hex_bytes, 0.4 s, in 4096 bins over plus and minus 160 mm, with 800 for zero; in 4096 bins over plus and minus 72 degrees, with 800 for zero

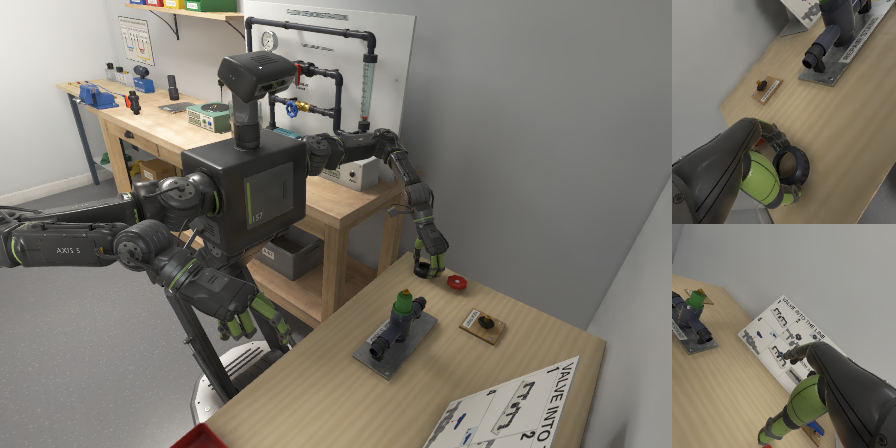R -110 489 451, 33 94 -10, 90 -35 -27, 96, tips 15 -12 123, 24 105 124, 6 106 125, -10 40 66, -21 39 59. L 306 694 923, 0 100 0, -48 0 88, 53, tips 14 -10 124, 24 -78 125, 6 -78 125, -10 -43 56, -22 -42 51. Base. Camera 713, 3 51 86, 100 -5 0

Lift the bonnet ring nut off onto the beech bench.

8027FD7FD8008008000008008008008008008008008008008008008008008008008117F18038008008009AE8167FF7FF800800800800800800800800800800800800800800800
